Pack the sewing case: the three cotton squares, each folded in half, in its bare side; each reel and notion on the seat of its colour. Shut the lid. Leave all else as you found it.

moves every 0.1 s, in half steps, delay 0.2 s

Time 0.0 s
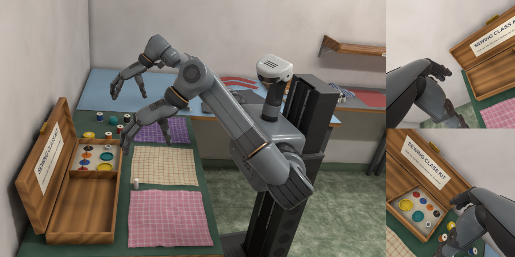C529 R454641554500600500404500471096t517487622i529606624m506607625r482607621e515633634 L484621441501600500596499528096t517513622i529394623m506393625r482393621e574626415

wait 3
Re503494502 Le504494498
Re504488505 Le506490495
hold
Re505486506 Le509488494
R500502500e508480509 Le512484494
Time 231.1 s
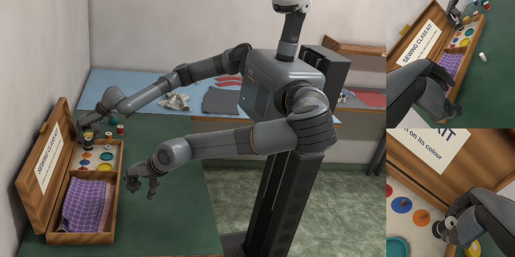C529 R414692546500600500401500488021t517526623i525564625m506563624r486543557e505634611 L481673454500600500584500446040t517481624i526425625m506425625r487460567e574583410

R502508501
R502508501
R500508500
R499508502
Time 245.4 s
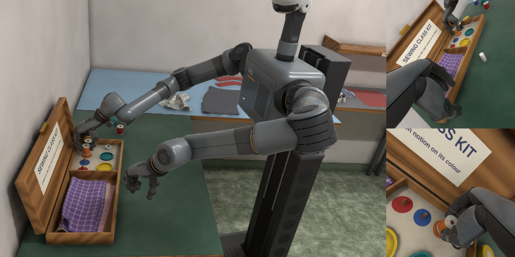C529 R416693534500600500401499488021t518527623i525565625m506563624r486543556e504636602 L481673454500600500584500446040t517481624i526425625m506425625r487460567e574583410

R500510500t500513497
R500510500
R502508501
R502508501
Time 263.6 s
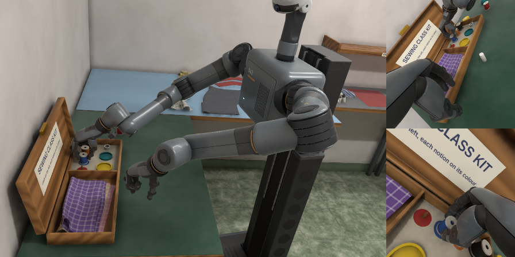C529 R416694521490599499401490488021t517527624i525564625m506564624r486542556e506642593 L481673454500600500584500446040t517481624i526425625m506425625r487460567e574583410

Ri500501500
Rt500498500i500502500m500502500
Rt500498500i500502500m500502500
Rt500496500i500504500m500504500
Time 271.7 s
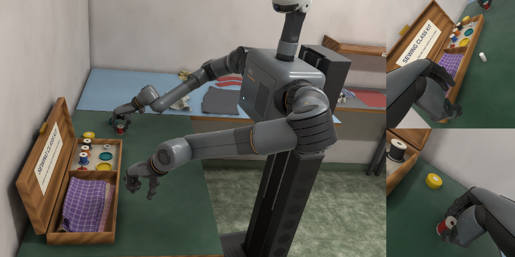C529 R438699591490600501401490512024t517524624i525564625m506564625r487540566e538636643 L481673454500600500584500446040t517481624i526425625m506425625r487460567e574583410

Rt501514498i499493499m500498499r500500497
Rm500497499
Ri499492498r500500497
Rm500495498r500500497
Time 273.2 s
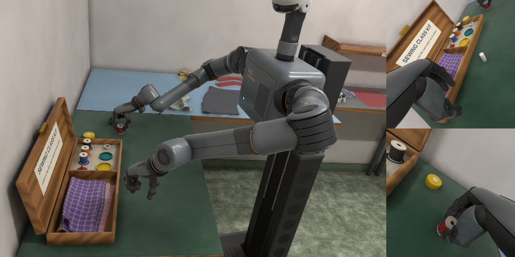C529 R438698591490600501401490512021t516526624i525563626m506564624r486542557e538634643 L481673454500600500584500446040t517481624i526425625m506425625r487460567e574583410

R500466497
R499468492
R499468482500498500500
R497468468500496500500
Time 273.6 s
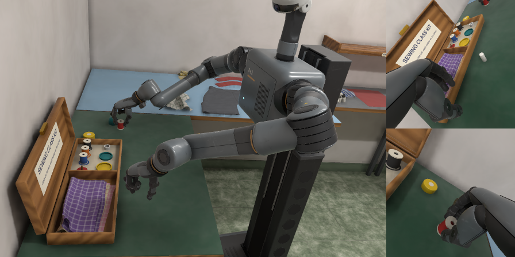C529 R438691591490599502401489513021t516526624i525563626m506564624r486542556e537632644 L481673454500600500584500446040t517481624i526425625m506425625r487460567e574583410

R497470458500494500500e477496490
R496476449500494500500e475502486
R496482449500494500500e474510481
R494488448500494500500e475514476
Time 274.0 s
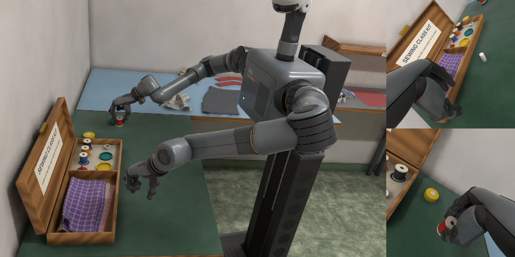C529 R438684584489599502401489510021t516526624i525563626m506564624r486542556e533631642 L481673454500600500584500446040t517481624i526425625m506425625r487460567e574583410

R496494449500496500500e476516475
R495496446498496499500
R495496444500496500500
R494494441500494500500
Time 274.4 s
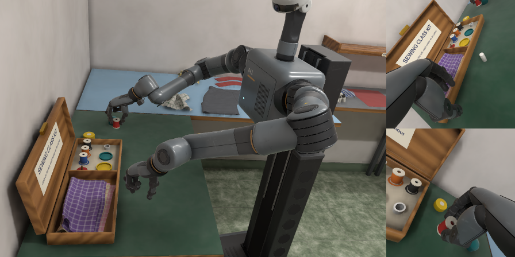C529 R437682572490599501401489506021t516526624i525563626m506564624r486542556e528635637 L481673454500600500584500446040t517481624i526425625m506425625r487460567e574583410

R494496438
R492498437500496500500
R492498437499494502500
R492496437
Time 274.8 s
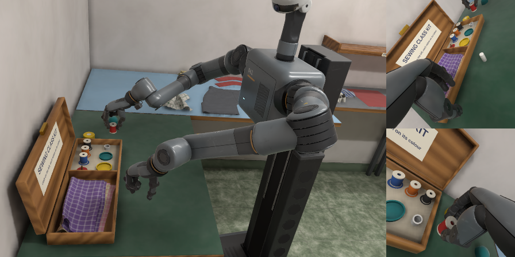C529 R436681559490599501401490503021t516526624i525563626m506564624r486542556e522639628 L481673454500600500584500446040t517481624i526425625m506425625r487460567e574583410

R492496437500496500500
R491498438500494500500e470504457
R490500440e471502458
R488500443500496500500
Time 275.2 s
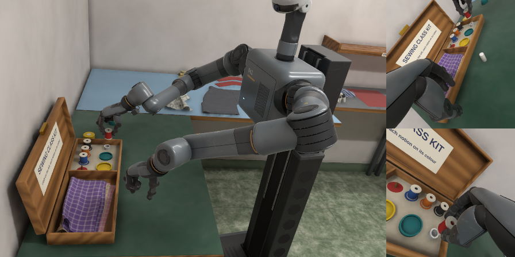C529 R434681545490599500401490499021t516526624i525563626m506564624r486542556e516642619 L481673454500600500584500446040t517481624i526425625m506425625r487460567e574583410

R486498445500494500500t503512497i499492497r500501500
R487500448500494500500
R485502446499496502500
R482502447499494502500
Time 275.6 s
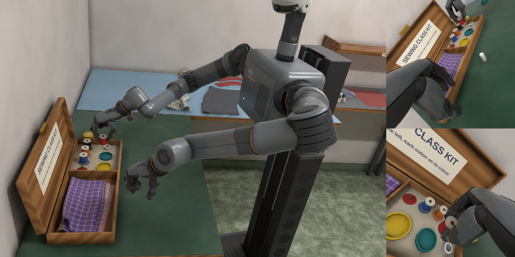C529 R431681533490599500401490495021t517526624i525563625m506564624r486543556e510642609 L481673454500600500584500446040t517481624i526425625m506425625r487460567e574583410

R481502448500494500500
R479504452500494500500
R480504453
R482504461499496502500t501513497i499491498
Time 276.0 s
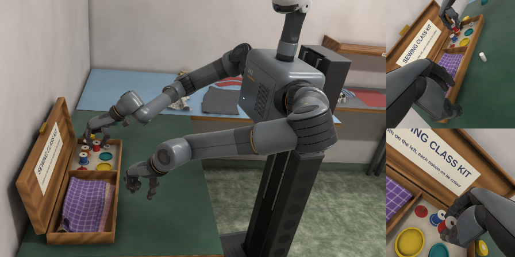C529 R427681521490599500401490491021t518526624i525563625m506563624r486543556e506642599 L481673454500600500584500446040t517481624i526425625m506425625r487460567e574583410

R481504468t501514496
R481506476
R480506480
R480506483
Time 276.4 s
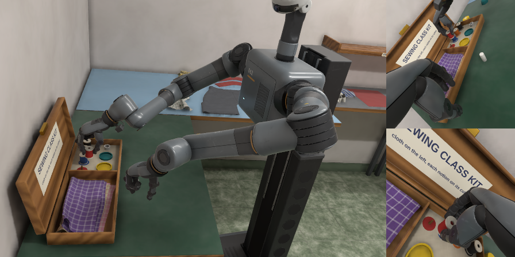C529 R423682513489599499401489489020t517526624i525563626m506564624r486543556e504641591 L481673454500600500584500446040t517481624i526425625m506425625r487460567e574583410

R482506487
R487506490
R490502493
hold
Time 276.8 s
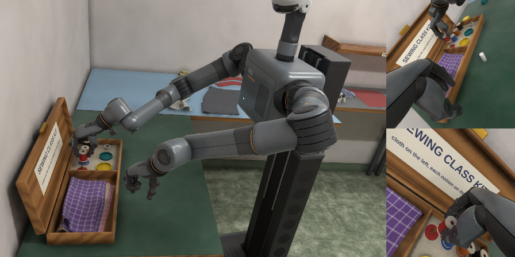C529 R419684510489599499401489489020t517526623i525563626m506564624r486543556e503640586 L481673454500600500584500446040t517481624i526425625m506425625r487460567e574583410

hold
R500500500
hold
hold
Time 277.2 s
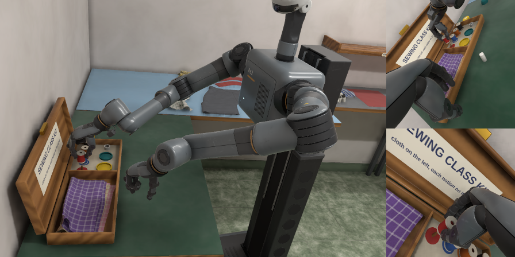C529 R418684509489599499401489489020t517526623i525563626m506564624r486543556e503640585 L481673454500600500584500446040t517481624i526425625m506425625r487460567e574583410

R500504500
R500510500500500497500e497496500
R502516501e498496499
R500516500
R501516498
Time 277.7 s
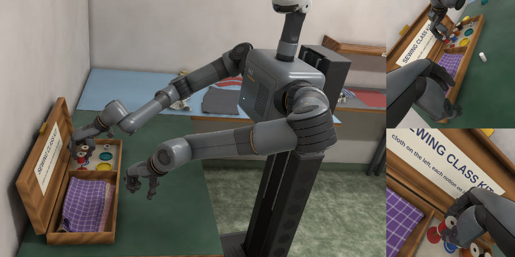C529 R418686509490599499401490489020t517526623i525563626m506564624r486543556e503639585 L481673454500600500584500446040t517481624i526425625m506425625r487460567e574583410

R501512498500498500500
R502506501
R502502501
hold
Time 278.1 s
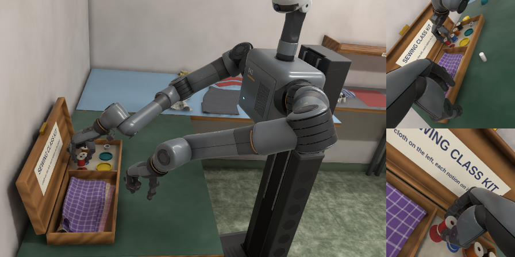C529 R418689509490600499401490488020t517526623i525563626m506564624r486543556e503640584 L481673454500600500584500446040t517481624i526425625m506425625r487460567e574583410

hold
R500502500t500514497i499490497
R500506500
R500508500
R500508500
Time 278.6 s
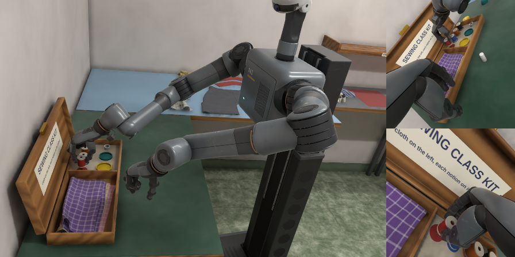C529 R418689509490599499401490488020t516526624i525563626m506564624r486543556e503640584 L481673454500600500584500446040t517481624i526425625m506425625r487460567e574582410

R500508500t502511498i499493498m500497499
R500508500
R500508500
R502508501
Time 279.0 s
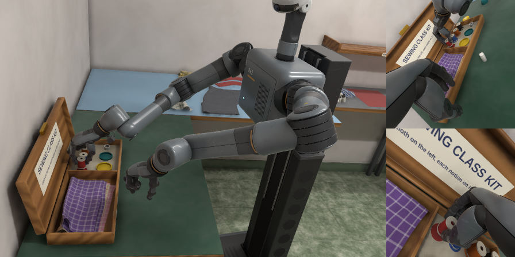C529 R418691509490600499401490488021t516526624i525563625m506564624r486543556e504640584 L481673454500600500584500446040t517481624i526425625m506425625r487460567e574582410

R502508501
R500508500
R500508500
R500508500
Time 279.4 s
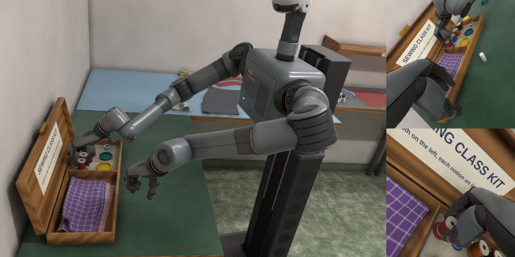C529 R418693509490600499401490488021t516526624i525563625m506564624r486543556e504641583 L481673454500600500584500446040t517481624i526425625m506425625r487460567e574582410

R500508500
R499508502
R500510500
R500500500t503513497i499492498m500496499
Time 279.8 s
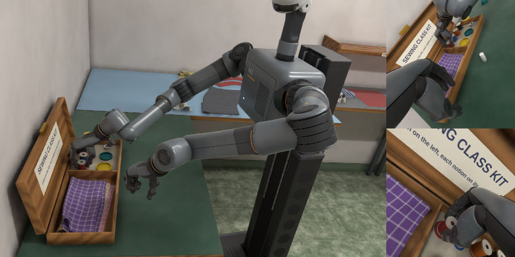C529 R418694509490599499401490488021t516526624i525563625m506564624r486543556e504641583 L481673454500600500584500446040t517481624i526425625m506425625r487460567e574582410

Ri499491497
Rt503514497
Rm500496498
hold
